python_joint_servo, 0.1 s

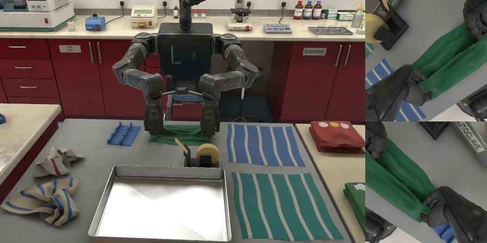R joints 94 9 -67 48 73 -106 32, 585 -84 842, -68 -6 -73, 73 7 -68, 16, tips 15 31 125, 21 63 125, 4 62 125, -12 63 122, -28 65 109. L joints 92 14 -66 53 73 -107 32, 581 115 843, -68 6 -73, -73 5 68, 17, tips 15 -31 125, 21 -62 125, 4 -63 125, -12 -63 121, -27 -65 109. Torso joints 170. Base. Camera 1700 85 1520, -86 -5 -51, -6 100 0
right.servo_j([1.633, 0.154, -1.178, 0.843, 1.281, -1.849, 0.553])
right.gripper.move(0.016)
right.move_thumb(0.015, 0.031, 0.125)
right.move_index(0.021, 0.063, 0.125)
right.move_middle(0.004, 0.062, 0.125)
right.move_ring(-0.012, 0.063, 0.122)
right.move_little(-0.028, 0.065, 0.109)
left.servo_j([1.612, 0.241, -1.158, 0.933, 1.278, -1.875, 0.563])
left.gripper.move(0.017)
left.move_thumb(0.015, -0.031, 0.125)
left.move_index(0.021, -0.062, 0.125)
left.move_middle(0.004, -0.063, 0.125)
left.move_ring(-0.012, -0.063, 0.121)
left.move_little(-0.027, -0.065, 0.109)
torso.move(0.170)
base.move(0.000, 0.000, 0.000)

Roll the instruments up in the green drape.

right.servo_j([1.636, 0.154, -1.178, 0.843, 1.279, -1.848, 0.553])
right.gripper.move(0.023)
right.move_thumb(0.015, 0.027, 0.125)
right.move_index(0.021, 0.065, 0.125)
right.move_middle(0.004, 0.066, 0.125)
right.move_ring(-0.012, 0.066, 0.122)
right.move_little(-0.028, 0.068, 0.109)
left.servo_j([1.612, 0.248, -1.155, 0.947, 1.276, -1.870, 0.568])
left.gripper.move(0.023)
left.move_thumb(0.015, -0.027, 0.124)
left.move_index(0.021, -0.066, 0.125)
left.move_middle(0.004, -0.066, 0.125)
left.move_ring(-0.012, -0.066, 0.121)
left.move_little(-0.027, -0.068, 0.109)
